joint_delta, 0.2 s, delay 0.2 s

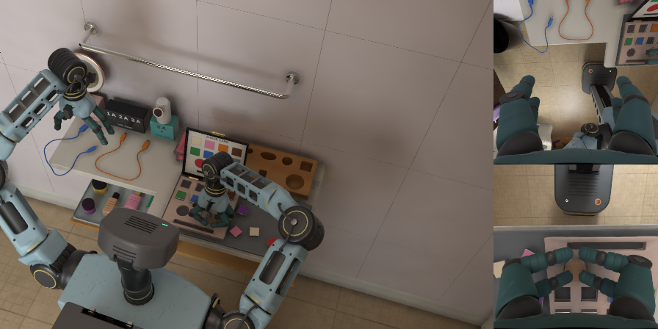R joints 117 19 -113 95 -51 82 152, 399 -40 32, -25 -1 -97, -5 100 0, 5, tips 19 -11 109, 19 11 108, -19 11 108, -19 -12 108. L joints -16 136 48 81 -46 116 -63, 393 309 321, 0 0 -100, 0 -100 0, 112, tips 19 66 131, 19 -66 131, -19 -66 131, -19 66 131. Torso joints 508. Base. Camera -403 -338 1525, 57 15 -81, 32 -94 6

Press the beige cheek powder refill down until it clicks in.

R476496484502481474498499t500500501i500499501m500499500r500501500 L496503500496500499498500 B500500500
